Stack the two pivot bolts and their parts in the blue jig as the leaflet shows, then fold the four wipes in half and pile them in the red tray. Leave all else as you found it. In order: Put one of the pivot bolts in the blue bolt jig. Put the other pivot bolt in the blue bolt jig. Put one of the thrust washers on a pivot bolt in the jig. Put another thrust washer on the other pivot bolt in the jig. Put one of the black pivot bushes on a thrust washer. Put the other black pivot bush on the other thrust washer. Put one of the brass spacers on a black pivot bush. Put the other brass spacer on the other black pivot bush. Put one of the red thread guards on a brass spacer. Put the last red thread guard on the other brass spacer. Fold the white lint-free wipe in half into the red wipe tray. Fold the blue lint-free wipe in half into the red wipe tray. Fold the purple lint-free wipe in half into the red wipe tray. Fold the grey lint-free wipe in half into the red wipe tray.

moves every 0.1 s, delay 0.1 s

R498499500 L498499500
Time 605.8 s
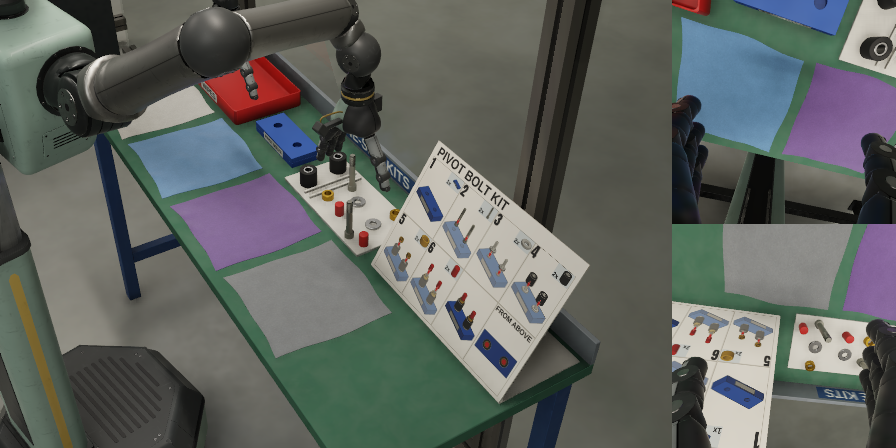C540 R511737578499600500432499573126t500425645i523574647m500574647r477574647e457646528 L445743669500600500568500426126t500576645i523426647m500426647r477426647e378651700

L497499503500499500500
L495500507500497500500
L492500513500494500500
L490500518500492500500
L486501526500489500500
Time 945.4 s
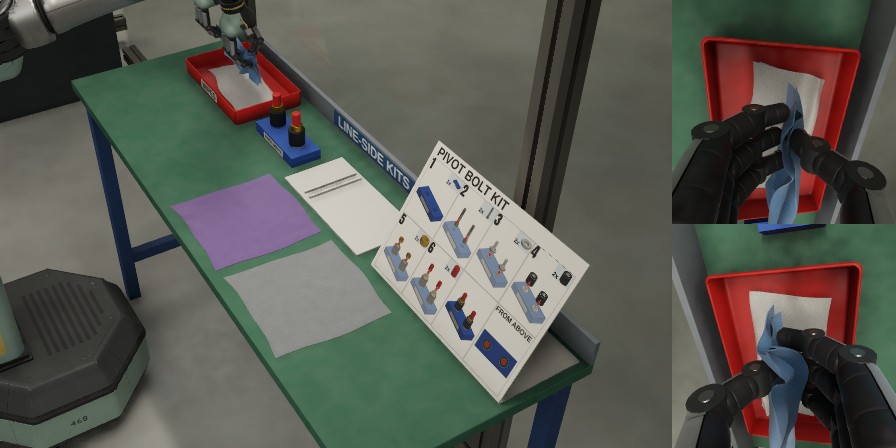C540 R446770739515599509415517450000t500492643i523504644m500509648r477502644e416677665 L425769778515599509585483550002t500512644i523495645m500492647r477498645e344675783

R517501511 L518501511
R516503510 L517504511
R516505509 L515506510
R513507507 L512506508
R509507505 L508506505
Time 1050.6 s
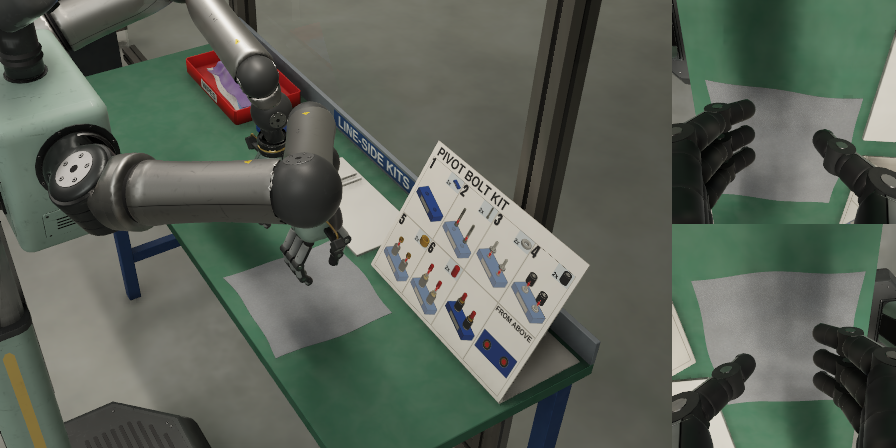C540 R494770544499600500414499450048t500467645i523532647m500532647r477532646e490672477 L473769586500600500587500550048t500534645i523468647m500468646r477468647e427670639

B500486500
B500493500
hold
hold
hold
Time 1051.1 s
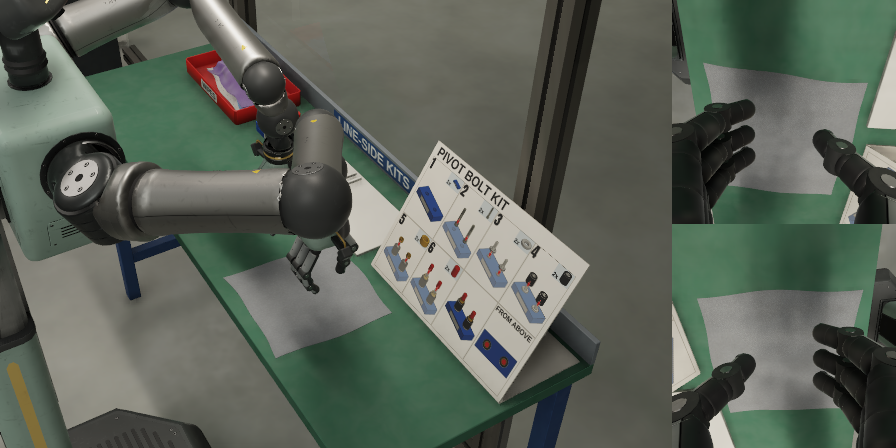C540 R496770540499600500414499450048t500467645i523532647m500532647r477532646e493672471 L476769581500600500587500550048t500534645i523468647m500468646r477468647e431670634

hold
hold
R499502499 L499502499
R499505500 L499505500
R499509501 L499509501
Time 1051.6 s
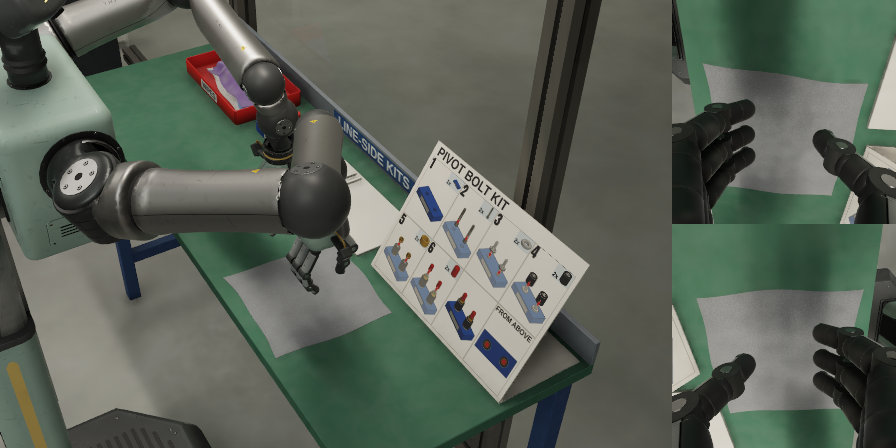C540 R496771540499600500413499450048t500467645i523532647m500532647r477532646e493673471 L476770581500600500587500550048t500534645i523468647m500468646r477468647e431670634

R499512501 L500512500
R500517499500501500500 L500517499500501500500
R500522498 L500521499
R500523498500501500500 L500523499500501500500
R500523499500501500500 L501523499
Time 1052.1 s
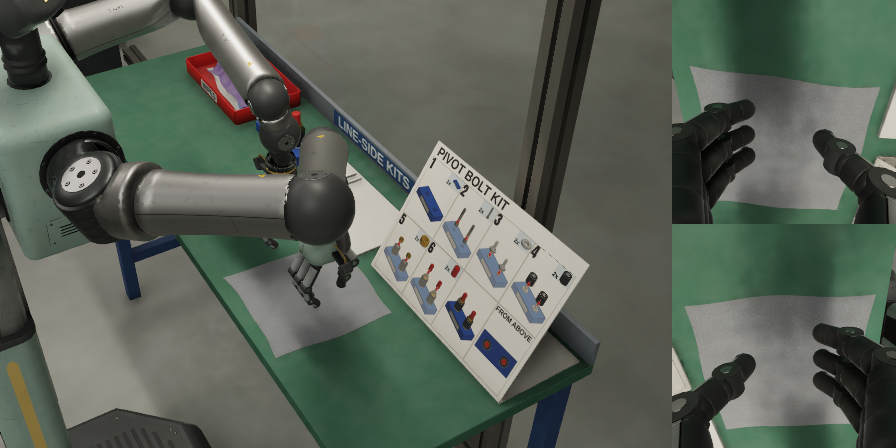C540 R497780540499600500413499451048t500467645i523532647m500532647r477532646e495677473 L476779581500600500587500549048t500534645i523468647m500468646r477468647e433676632

R500523499 L501523500500501499500
R500523500500501500500 L500523499
R501522499 L500522499500501500500
R501522499500501500500e503519502 L500522499
R500519499 L500519500500501500500
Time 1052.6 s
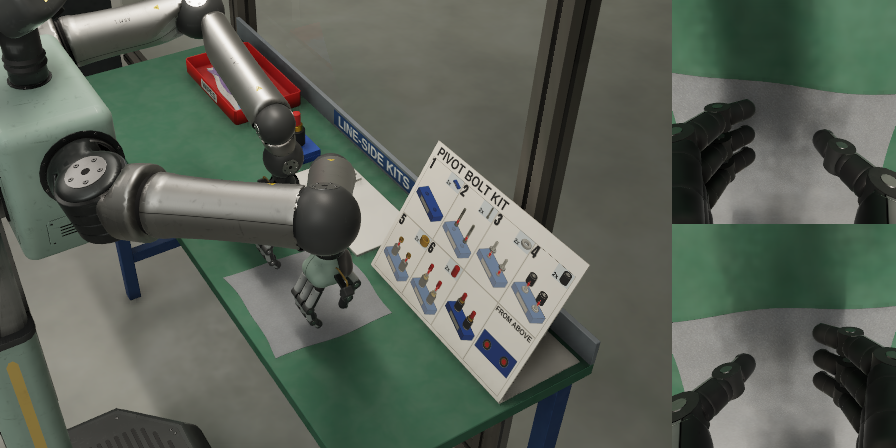C540 R498793539498600500412498452048t500467645i523532647m500532647r477532646e497684475 L477792580499600500588500548048t500534645i523468647m500468646r477468647e435684630

R499515499500501500500 L500514500
R499509500 L500509499
R499506500 L499506500
L499502500
hold
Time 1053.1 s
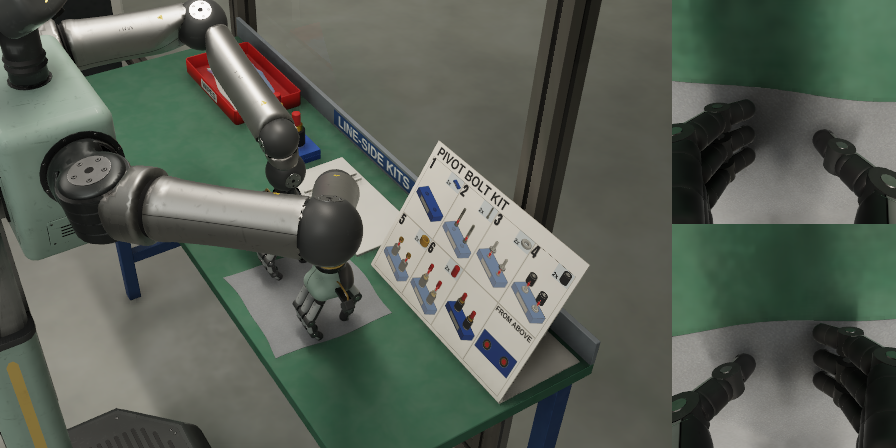C540 R498800539498600500412498453048t500467645i523532647m500532647r477532646e497690476 L478799580499600500588500547048t500534645i523468647m500468646r477468647e436689628

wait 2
R499500500 L498500501
R498501500 L498501501
R498502500 L499502500
R499503500 L499503500
R499503500 L498503500
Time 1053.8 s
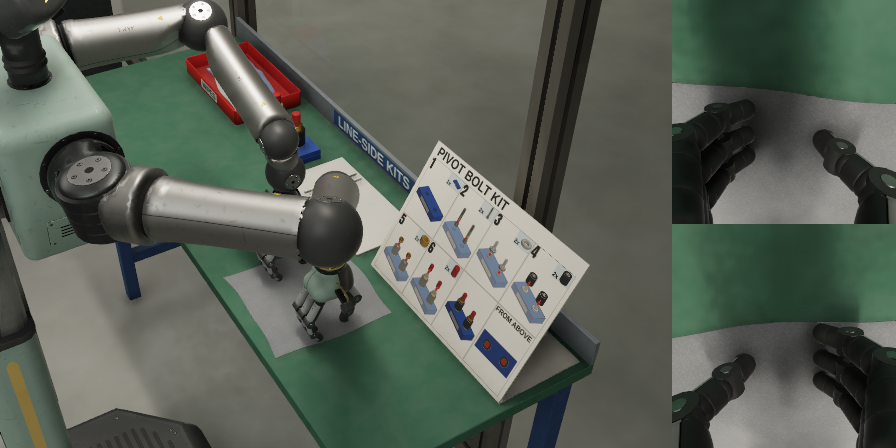C540 R498800539498600500412498453048t500467645i523532646m500532647r477532646e497690476 L478800580499600500588500547048t500534645i523468647m500468646r477468647e436690628

hold
Rt500499500 L499503500r500499500
R499503500
Rt500499501
hold
Ri500500501
Rt500502500i500497500m500496500r500497500 Lt500496500i500503500m500503500r500503500
Rt500506500i500493500m500493500r500493500 Lt500493500i500507500m500506500r500507500
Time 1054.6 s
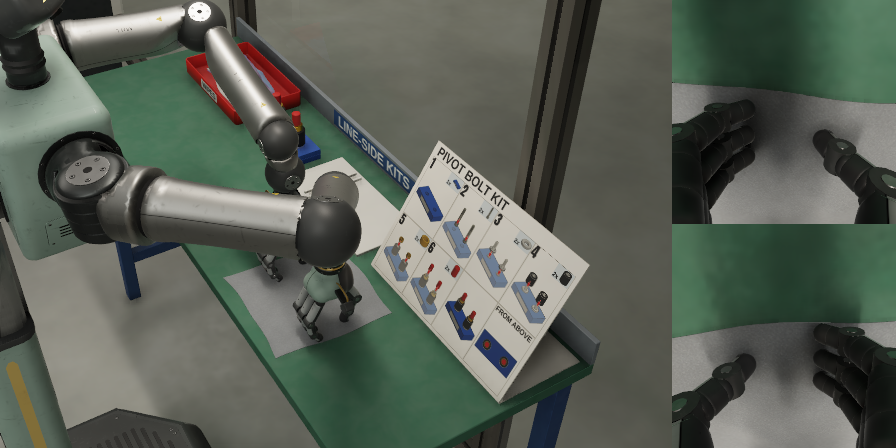C540 R498800539499600500412499453048t500467645i523532646m500532647r477532646e497690476 L478800580500600500588500547048t500534645i523468646m500468646r477468647e436690628

Rt500510500i500490500m500490500r500490500 Lt500490500i500510500m500510500r500510500
R498502500t500504500i500498500m500498500r500499500 L498502500t500495499i500501500m500501500r500503500
Rt500514497i500493499m500494499r500496499 Lt500486496i500504499m500504499r500509498
Rt500522493i500488497m500490497r500492497 L499502500500500500500t500478493i500509498m500508498r500513497
Rt500523492i500487497m500488497r500490497 Lt500478493i500510498m500510498r500515497
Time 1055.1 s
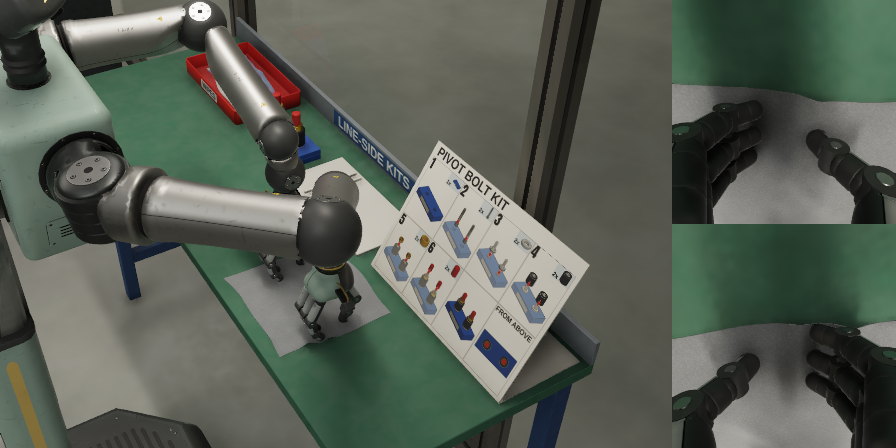C540 R498800539499600500412499453035t500474644i523529646m500526646r477524646e497690476 L478800580499600500588501547032t500525644i523475646m500475646r477471646e436690628

Rt500517494i500487498m500489497r500491498 L499501501t500485495i500510498m500509498r500513498
R499501500t500511496i500491498m500492498r500493499 L499501501t500490497i500509498m500508499r500509499
R499499500t500504500i500495500m500495500r500495500 L499499500t500513506i500497502m500496502r500496502
Rt500502501i500496500m500495500r500496500 Li500494503
Rt500502501i500497500r500496500 Li500493503
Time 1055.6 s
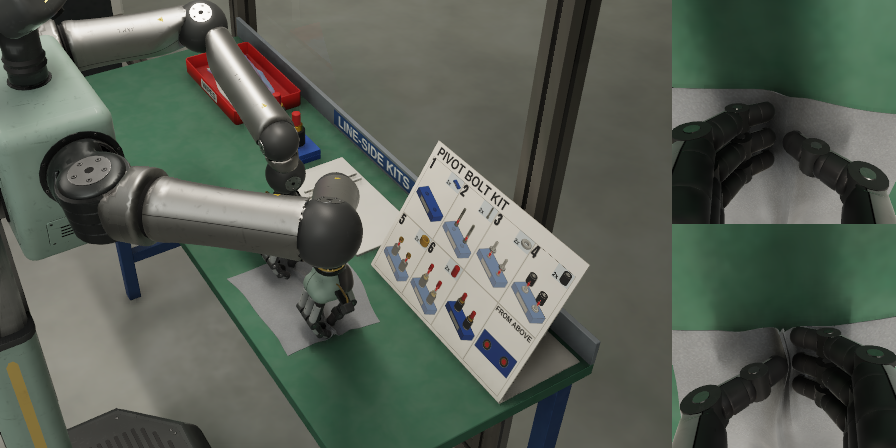C540 R498801539498600500412498453002t500494638i523514644m500514644r477512644e497690476 L478800580500600500588500547011t500512641i523483645m500484645r477484645e437691628

Rt500503500i500496500m500495499r500496500 Li500494502r500496501
Rt500504499m500495499r500496500 Lt500505501i500494502m500498501r500497501
Rt500504499i500497500m500494499 Li500494502
Rt500501501i500499501m500495500r500499501 Lt500504501i500494501
Rt500498502i500501501m500496500r500501501 Li500494501
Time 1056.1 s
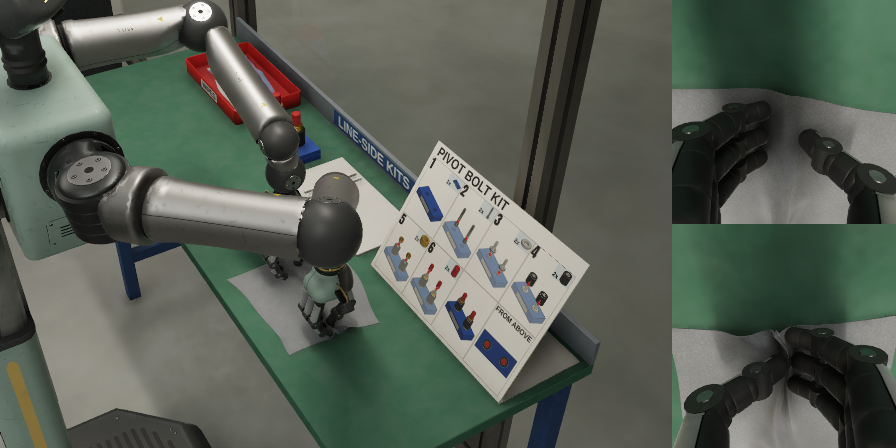C540 R498801539498600500412498453001t500495640i523510644m500513645r477509644e497690476 L478800580500600500588500547025t500522644i523481647m500480646r477479646e437690628

Rt500497502i500502501m500497500 Li500496501
Rt500496503i500502501m500498500r500501501 Lt500498500i500504500m500504500r500503500
Rt500496502i500502501m500499500r500502501 L498502500t500496500m500505500r500504500
Rt500496502i500502501 Li500505500m500505500r500504500
Lt500495500i500506500m500505500r500504500
L498503501t500500499m500505500r500504500
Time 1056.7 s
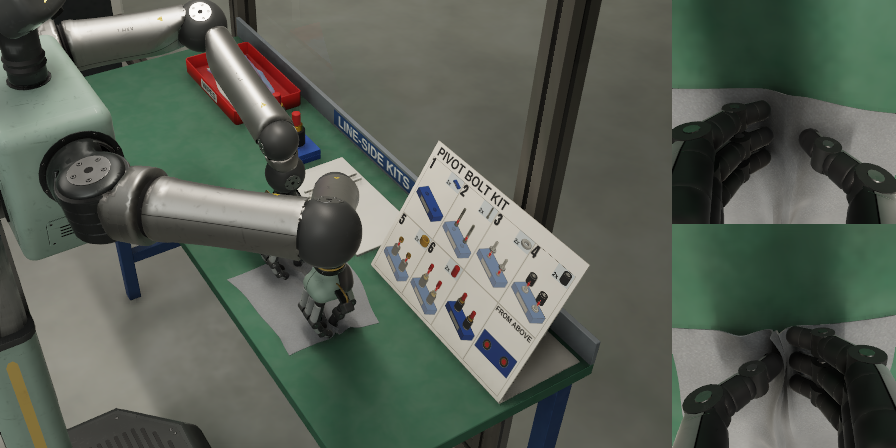C540 R498801539498600500412498453004t500490643i523511645m500512646r477511646e497690476 L478800580500600500588500547021t500522645i523480647m500483647r477482646e436690628

Rt500498501i500502501m500500501 Lt500501500i500501499m500505500r500504500
Rr500501501 L499503501m500505500r500504500
Lm500505500r500505500
Rt500498501 Lm500501499r500505500
L500502501r500505500
Lr500505500
Lt500497499i500501500m500502500r500502499
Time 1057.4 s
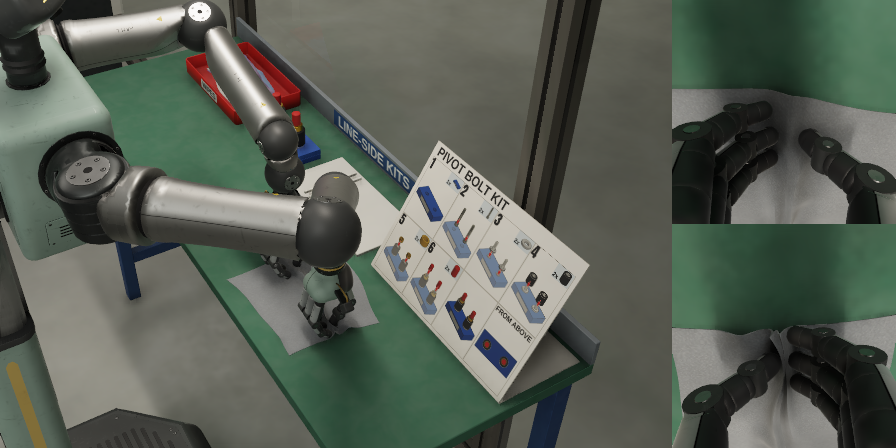C540 R498801539498600500412498453005t500488644i523512646m500511646r477511646e497690476 L478800580499600500588500547015t500521645i523482646m500488646r477489647e436690628

Lt500492497i500503499m500504499r500504498
Lt500488496i500506499m500506498r500507497
Lt500489496i500505498m500506498
Li500504499r500507498
L499502501t500495498i500504499m500504499r500505498
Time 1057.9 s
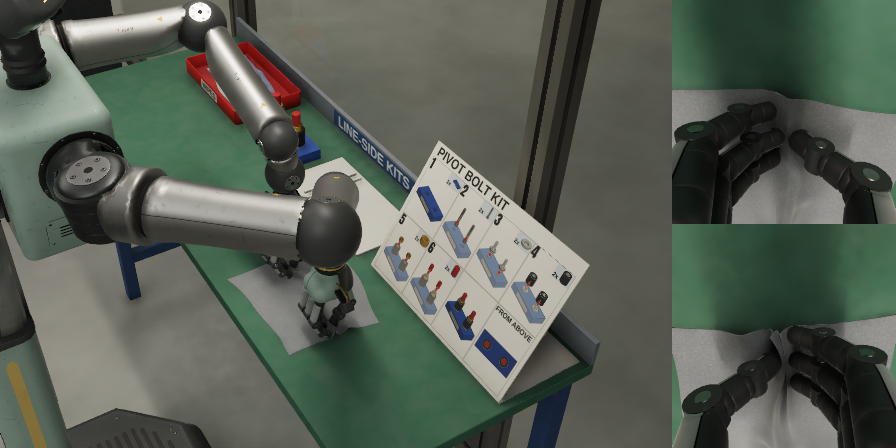C540 R498801539498600500412498453005t500488644i523512646m500511646r477511646e497690476 L478800580499600500588501547002t500513642i523485645m500493645r477492645e436691628

Lt500495499r500503499
Lm500505499
L499502501r500503500
Lt500495498i500501500m500506499
Li500502500
Lt500494498r500503499
Lm500506498
Lr500503499
Li500501500m500507498
hold
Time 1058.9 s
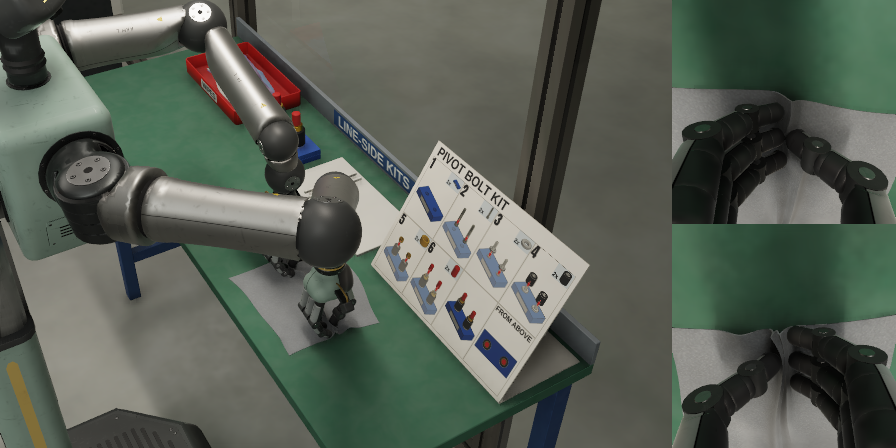C540 R498801539498600500412498453005t500488644i523512646m500511646r477511646e497690476 L478800580500600500588500547000t500511642i523491644m500493646r477497645e436691628

hold
Lt500493498
Rt500500501i500501501 Lr500504499
Rt500504499i500499500m500498499r500498499 Li500501500
Rt500508497i500496499m500495498r500495498 Lm500508498
Rt500510496i500495499m500494498r500494498 Lt500493497
Rt500509496m500494498 Li500501500
Ri500495498r500497499 Lr500504498
Rr500497499
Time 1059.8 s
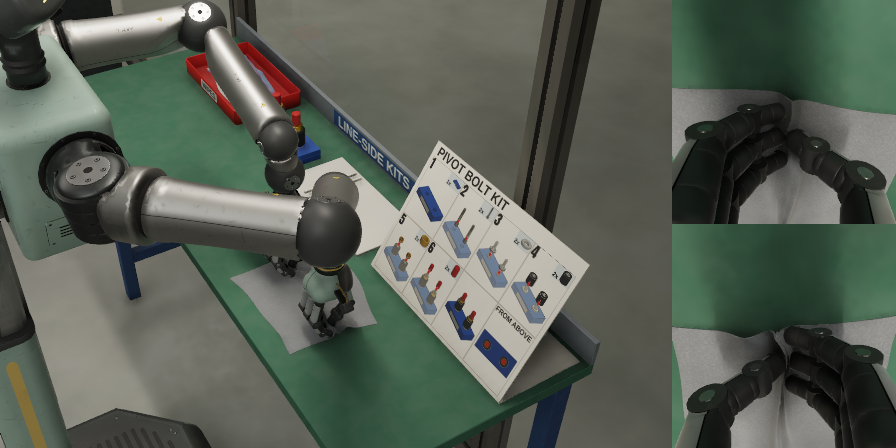C540 R497801539498600500412498453001t500492643i523509645m500511646r477506645e497690476 L478800580500600500588500547000t500511643i523492644m500493646r477498645e436691628

Rt500508496i500497499m500493498 Lt500492497i500501500
hold
Lr500504499
hold
L499502501t500493497i500499500r500503499
R499497501 L499499501t500505500i500489502m500495500r500491501
R499494501 L499494501t500524503i500478503m500480502r500473503
R499492500 L499489501t500534503i500465502m500467501r500460502
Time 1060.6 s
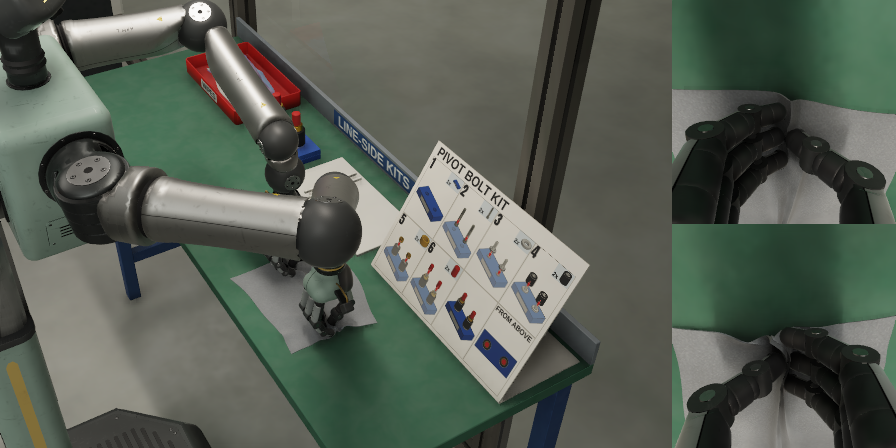C540 R498800539498600500412498453000t500493643i523506644m500511646r477505644e497690476 L478800580500600500588500547001t500511643i523490645m500492646r477497645e436690628

R499491500 L498486500t500532501r500468500
R499491500 L498490500t500520499i500481499m500479498r500479498
R499492500 L499495500m500488499
R499493501 Lm500493499
R498493501 L499499500
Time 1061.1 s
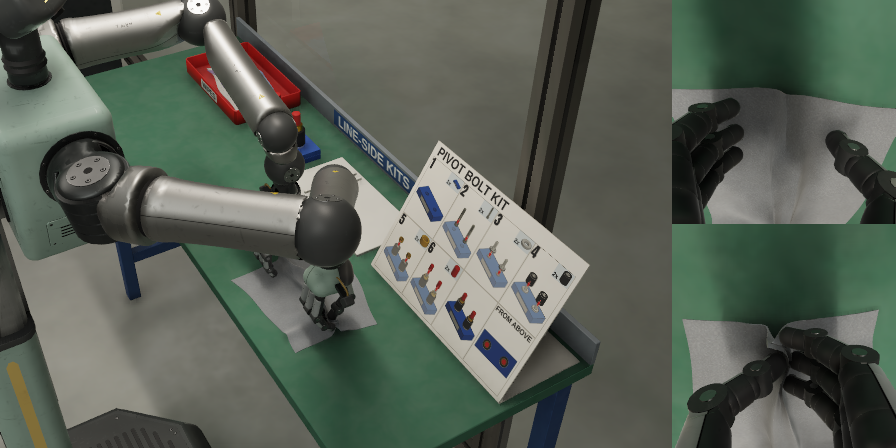C540 R498796539498600500412498453000t500493643i523506644m500511646r477505644e497688475 L478795580500600500588500547071t500546645i523455647m500457647r477456647e436687629

R498492500
R499492500
R499494500
hold
R499498500
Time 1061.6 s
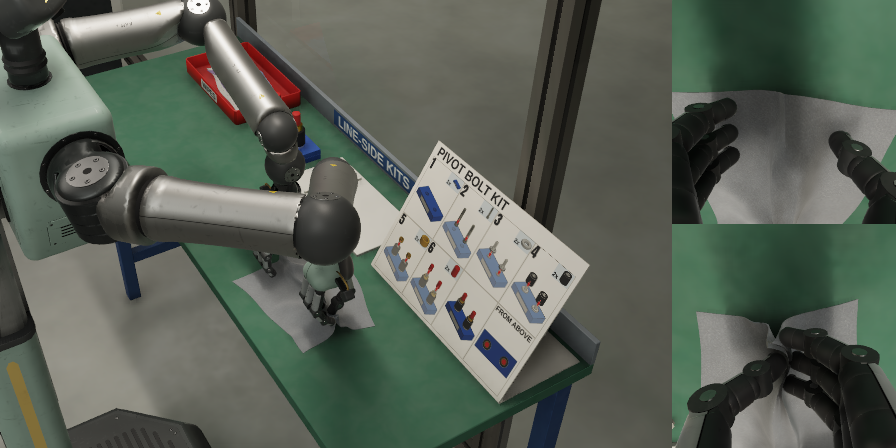C540 R498793539498600500412498453000t500493643i523506644m500511646r477505644e496687474 L478795580500600500588500547076t500547645i523454647m500454647r477454646e436687629

hold
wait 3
L498501500
L499503500
L499506499
L498508498
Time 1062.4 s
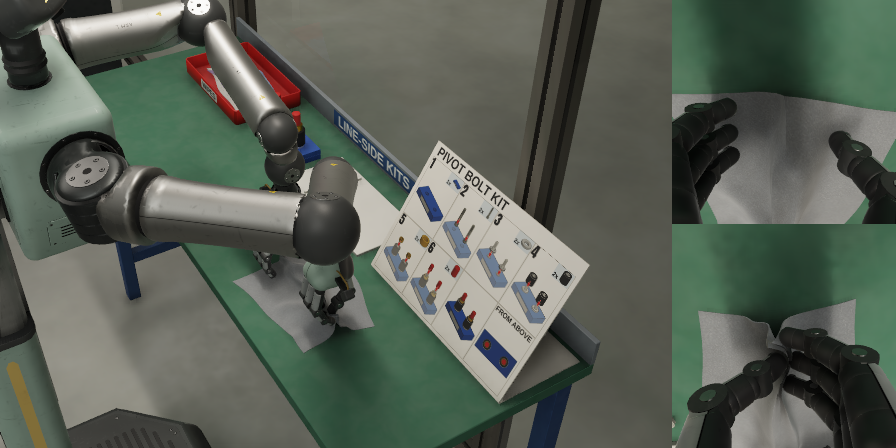C540 R498793539498600500412498453000t500493643i523506644m500511646r477505644e496687474 L478795580500600500588500547076t500547645i523454647m500454647r477454646e436688629

L498507498
L499505499
hold
hold
hold
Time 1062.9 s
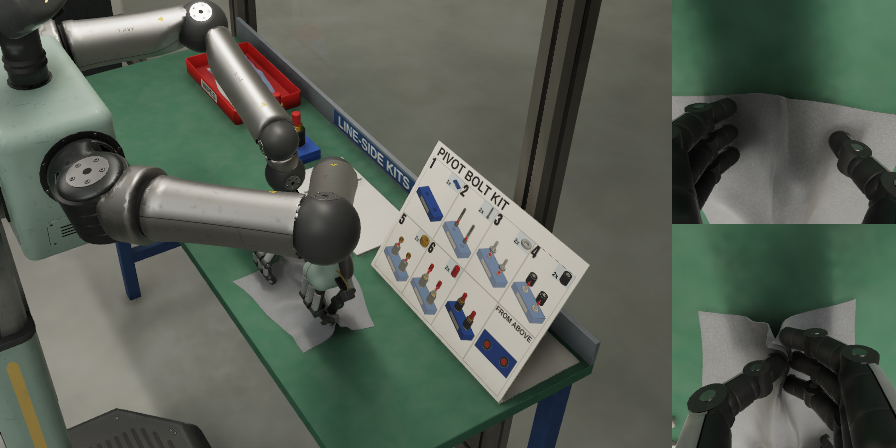C540 R498793539498600500412498453000t500493643i523506644m500511646r477505644e496687474 L478799579500600500588500547076t500547645i523454647m500454647r477454646e437690628

L499500500
L499501500
L498502500
L498502500
L498503500
hold
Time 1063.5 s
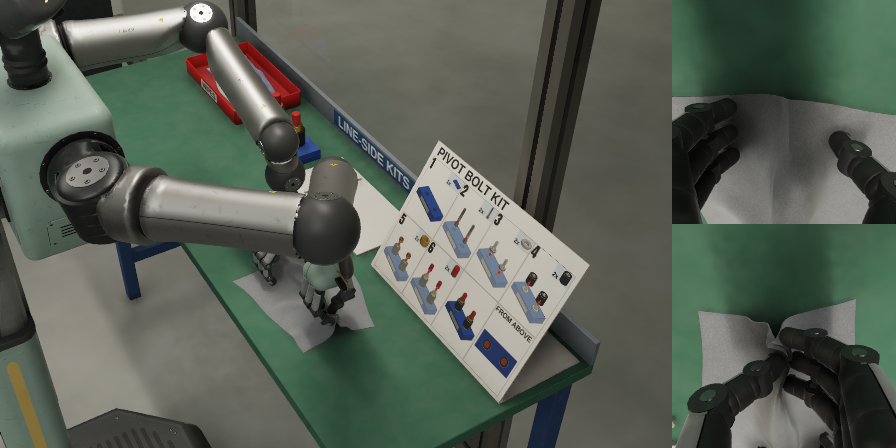C540 R498793539498600500412498453000t500493643i523506644m500511646r477505644e496687474 L478800579500600500588500547076t500547645i523454647m500454647r477454646e437691628

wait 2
Lt500496500i500504500m500504500r500504500
Lt500492500i500507500m500507500r500507500
Lt500489500i500511500m500511500r500511500
L499502501t500499500i500512500m500512500r500513500
Li500512500m500512500r500512500
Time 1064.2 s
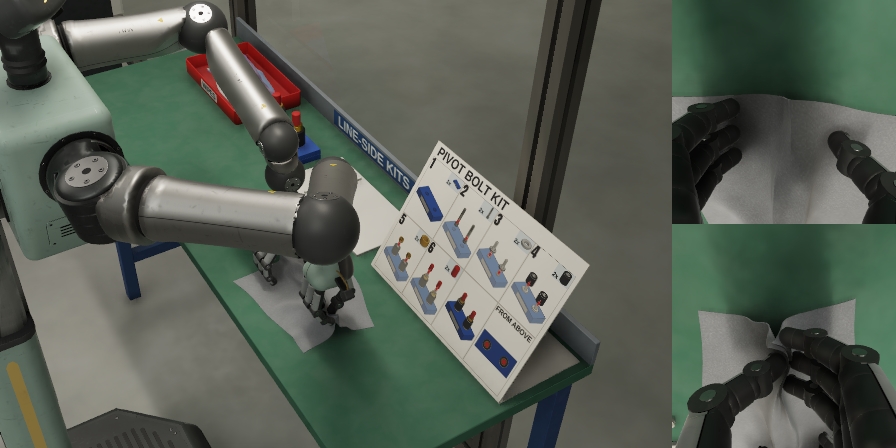C540 R498793539498600500412498453000t500493643i523506644m500511646r477505644e496687474 L478800579499600500588500547071t500545645i523458646m500457646r477458646e437691628

Li500512500m500512500r500512500
Li500512500m500512500r500512500
L501502502i500512500m500512500r500512500
Li500512500m500512500r500501500
L501502502t500498501i500501500m500501500r500501500
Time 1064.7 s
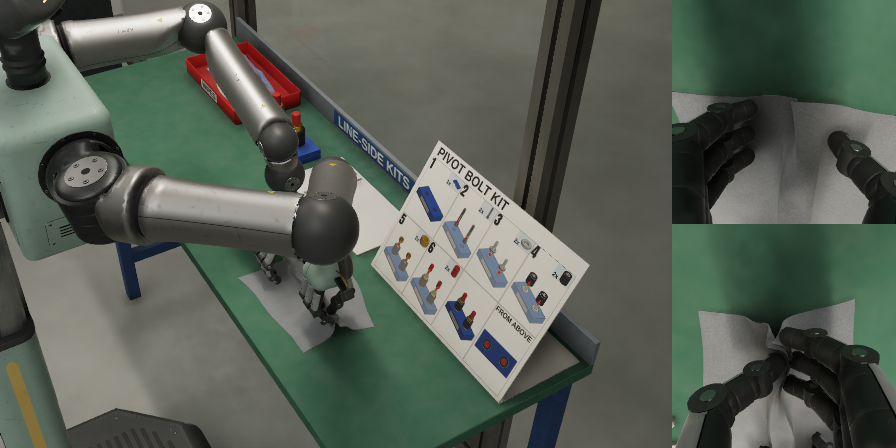C540 R498793539498600500412498453000t500493643i523506644m500511646r477504644e496687474 L477800578499600500588501547059t500546645i523471647m500469647r477469647e437691628

Lt500488500i500503499m500505499r500506499
Lt500480498i500508497m500509497r500510498
Lt500475496i500512497m500513497r500512497
Lt500477495i500512497m500513497r500511497
Lt500480495i500510498m500511498r500510498
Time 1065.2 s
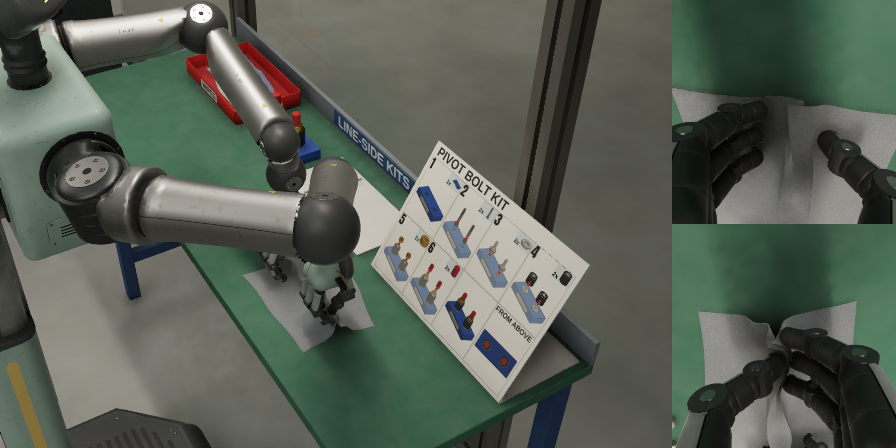C540 R498793539498600500412498453000t500493643i523506644m500511646r477504644e497687474 L479800579500600500588500547039t500534644i523480645m500477645r477478645e437691627

Lt500485496i500510499m500510499r500510499
L498500501t500490497i500509499m500510499r500509499
L499501501t500492498i500508499m500509499r500508499
L499502501t500495499i500507499m500507499r500507499
Lt500500502i500504501m500505501r500503501
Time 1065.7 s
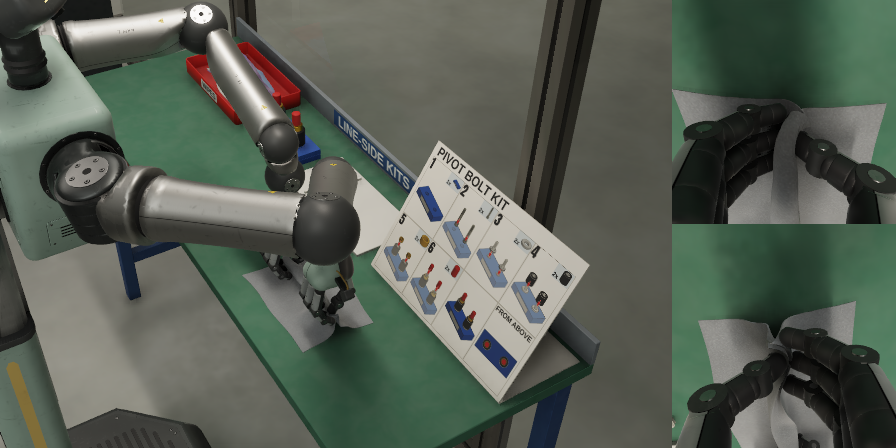C540 R498793539498600500412498453000t500493643i523506644m500511646r477504644e496687474 L478801579500600500588500547005t500514639i523493643m500490643r477491643e437691628

Lt500504503i500501502m500503501r500500502
Lt500505503m500502501r500499502
Lt500505503i500499501m500501501
Lt500505502i500499501
Lt500504502m500501501r500498501
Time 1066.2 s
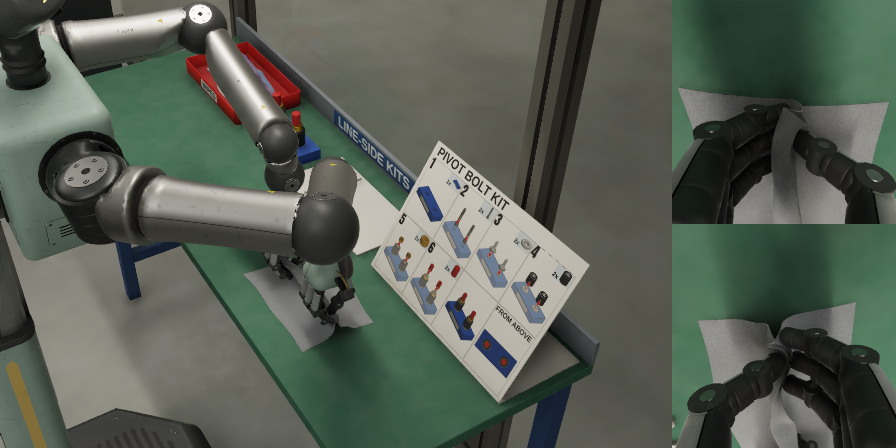C540 R498793539498600500412498453000t500493643i523506644m500511646r477504644e496687474 L477800579499600500588501547006t500516642i523496645m500492645r477494644e437691627

L500502501t500505502i500498501
Lt500505502m500500501
Lt500505502i500498501m500500501r500498501
L500502501
Lt500505502
L500502501r500499501
hold
Li500499501
L500502501r500499501
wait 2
L500501501
L499497501t500504501i500497501m500499501r500497501
L499494500t500506501i500489501m500492501r500491501
L498494499t500506501i500483501m500486501r500485501
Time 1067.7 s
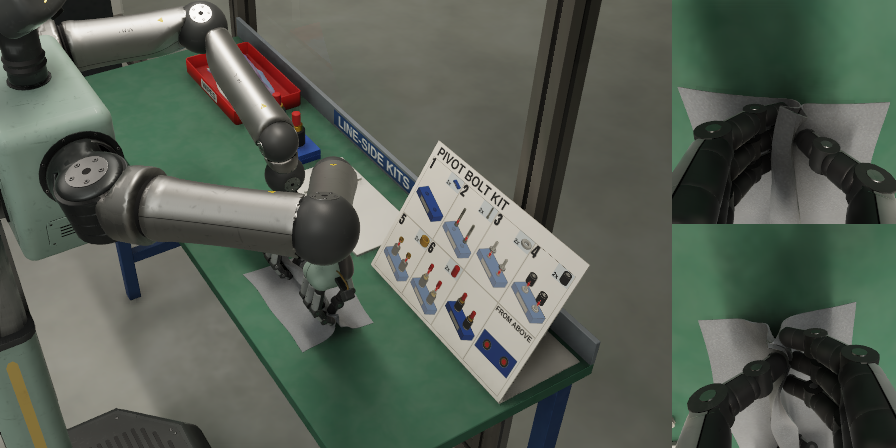C540 R498793539498600500412498453000t500493643i523506644m500511646r477504644e496687474 L478800579499600500588500547011t500520644i523495646m500491646r477492646e437691628

L496496499t500505501i500483500m500485500r500485500
L496498499
L497499499t500502500
L497499499
hold
